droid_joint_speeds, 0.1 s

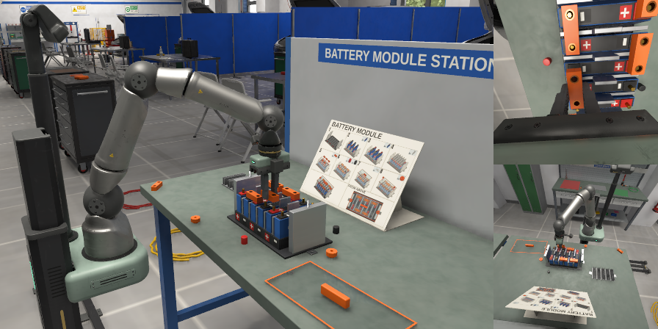R joints 36 17 4 97 -1 66 -122, 455 -266 150, 0 0 -100, 100 1 0, 21. Torso joints 446. Base. Camera -237 -1271 634, 50 81 -31, 85 -53 -2

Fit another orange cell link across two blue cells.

[0.00, 0.01, 0.00, 0.03, 0.00, -0.04, 0.00, 1.00, 0.000, 0.000, 0.000, 0.00]
